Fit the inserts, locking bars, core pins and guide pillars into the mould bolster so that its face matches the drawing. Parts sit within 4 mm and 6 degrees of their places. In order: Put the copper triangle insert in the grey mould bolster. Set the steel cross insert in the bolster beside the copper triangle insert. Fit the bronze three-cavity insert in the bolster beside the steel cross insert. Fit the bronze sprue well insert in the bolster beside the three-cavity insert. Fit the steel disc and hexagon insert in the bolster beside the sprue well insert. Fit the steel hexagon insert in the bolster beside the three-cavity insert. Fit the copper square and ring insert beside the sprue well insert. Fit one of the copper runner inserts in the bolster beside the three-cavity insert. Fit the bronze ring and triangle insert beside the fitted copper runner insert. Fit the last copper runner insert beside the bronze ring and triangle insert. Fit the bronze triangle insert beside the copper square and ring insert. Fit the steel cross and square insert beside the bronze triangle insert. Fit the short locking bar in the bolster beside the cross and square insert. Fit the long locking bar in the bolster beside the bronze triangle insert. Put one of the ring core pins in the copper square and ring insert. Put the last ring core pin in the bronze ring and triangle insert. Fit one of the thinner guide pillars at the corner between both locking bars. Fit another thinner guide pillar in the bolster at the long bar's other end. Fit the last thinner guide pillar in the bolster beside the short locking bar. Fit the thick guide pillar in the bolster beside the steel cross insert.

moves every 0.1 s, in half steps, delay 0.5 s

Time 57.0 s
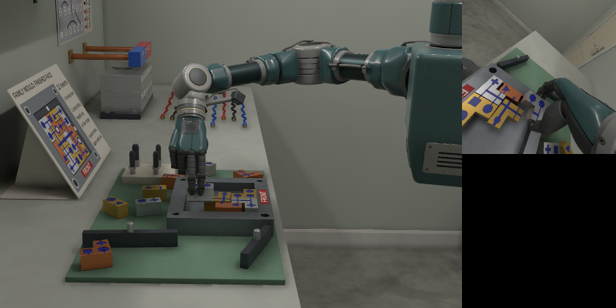C517 R483614553501600501500501400050t516513624i524578625m506578625r490543556l478541551e550557616

R502516499
R503526497
R505526497
R505518495
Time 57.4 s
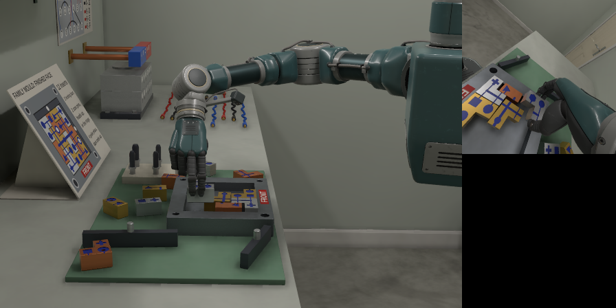C517 R484614553502600501500501400050t516513624i524578625m506578625r490543556l478541551e550557616

R510508494
R514504494
R514500495
R511498497
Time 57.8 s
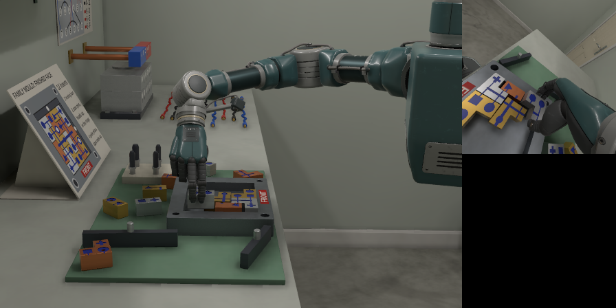C517 R484618553502600501500501400050t516513624i524578625m506578625r490543556l478541551e550558616

hold
R505496497
hold
hold
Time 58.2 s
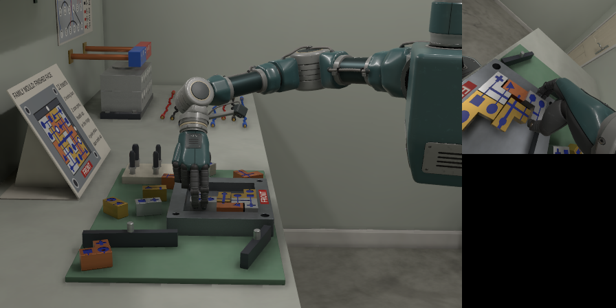C517 R485621552502600501500501400050t515513624i524578625m506578625r490543556l478541551e551560616

hold
R502498499502500501500t501515498i499492499m500492498
R502498501t499500500i500499500m500499500
Rt500499500i500501500m500501500
R501498496t500499500i500502500m500502500
R501506490498500501500t501500500i500503500m500503500
R501516488496502501500t500498500i500504500m500504500
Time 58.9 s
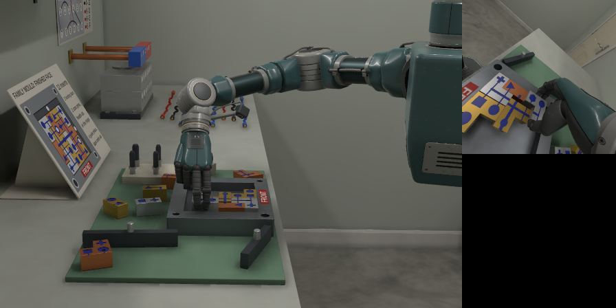C517 R486621552502600501500501400050t515513624i524578625m506578625r490543556l478541551e551560617

R503514490t500497500i500504500m500504500r500499504l500500502
Rt500501500l500499503
R502504501i500503500r500498507l501498506
R502502507t501503500i500503500m500503501
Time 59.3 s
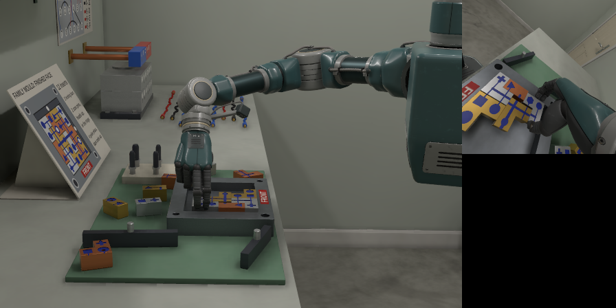C517 R486621553501600502500502400054t515510624i524579625m506579625r490543556l478541551e551560616

R502502507t501503500i500503500r499500504l500500503e503494503
R501502504r500500502l500500502
Rt500501500i500499500r500500502l500500502
Ri500499500m500499500
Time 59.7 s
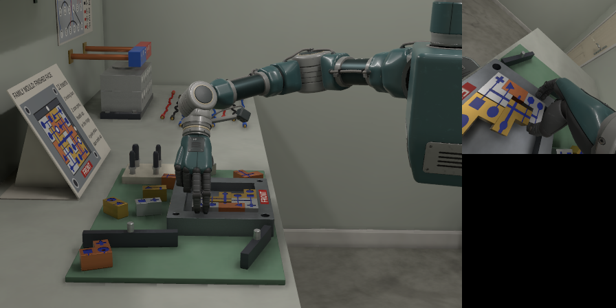C517 R486622551501600500499500400061t515506624i524582625m506582625r490542559l478541553e552561616

Rr500500502
Rr500499501l500500501
Rm499498500
hold
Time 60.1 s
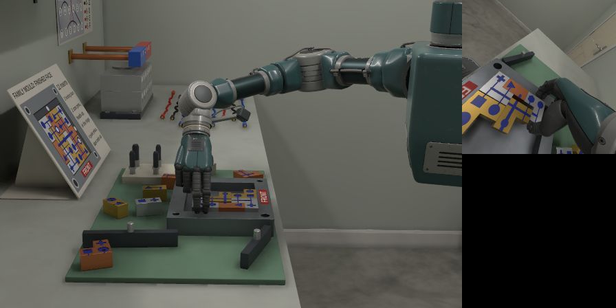C517 R486622552501600499499499400061t515509624i524585625m507586625r490541564l479540558e552561617

R502500501m499497500
R502482501
R502464509502502501500
R501460542502510501500m501500500
R503470580500518500500
R502484606500522500500e555488534
R500492612500524500500
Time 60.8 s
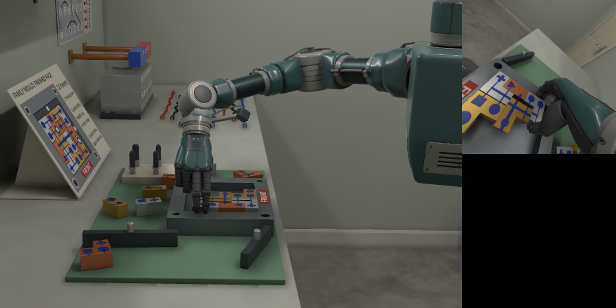C517 R486622553501600499499499400060t515510624i524584625m506584625r490540566l478539560e552561617

R498496612502524501500
R501498610502524501500
R502498613500524500500e537498516
R502498615500524500500e532494513
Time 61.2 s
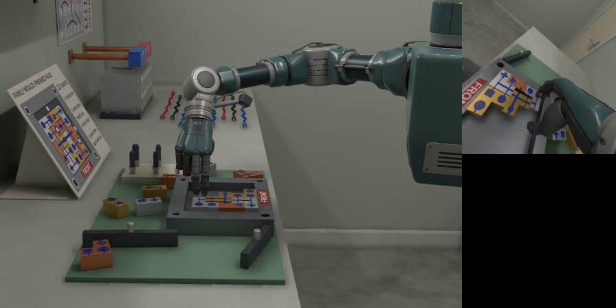C517 R486615564501600500491500400059t515510624i524584625m506583625r490540566l478539560e557558620

R500498614502526501500
R500498612502526501500
R500498612502524501500
R500498612502524501500
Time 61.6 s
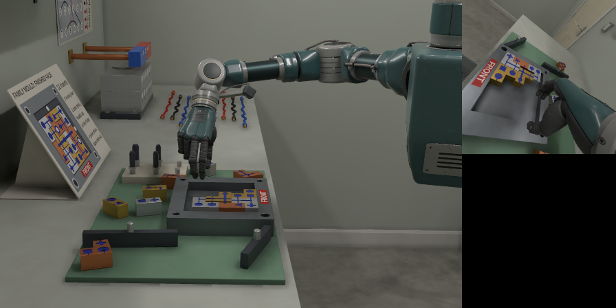C517 R486615588500600500474500403059t515510624i524584625m507584625r490540566l478539560e567557626

R502506606502522499500e488498497
R500514598500520500500
R499520570502514501500
R501526540502510501500
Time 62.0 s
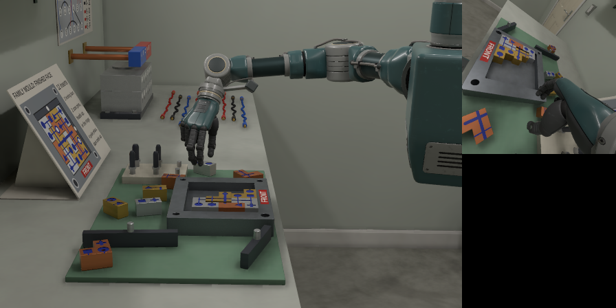C517 R486615615500600500455500411059t515510624i524584625m507584625r490540566l478539560e573557628

R501518513
R502506501
hold
hold
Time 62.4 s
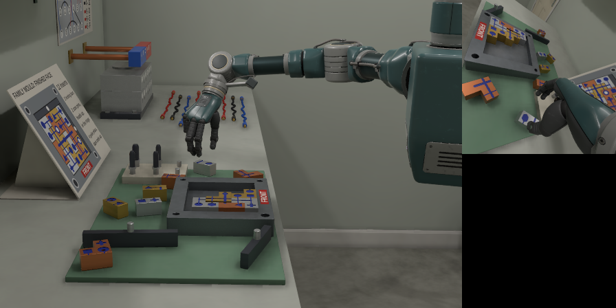C517 R486617634501600499444500417059t515510624i524584625m507584625r490540566l478539560e572557628

hold
R502516499t500503500i500497500m500497500
R502532499499498498500t500505500i500495500m500495500
R502538499t500505500i500495500
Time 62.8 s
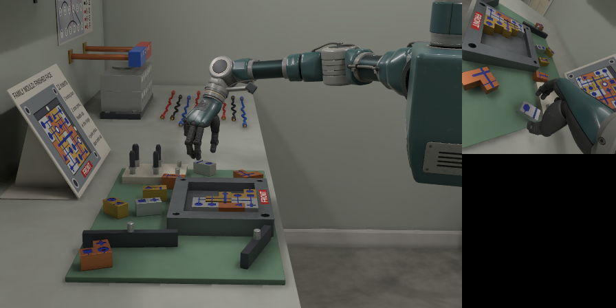C517 R486620637501600500442501419059t515510624i524584625m507584625r490540566l478539560e571559627

R501532496t500505500i500495500m500495500
R501518496t500504500i500495500m500495500
Rt500504500i500495500m500495500
R503498497t500504500i500495500m500495500
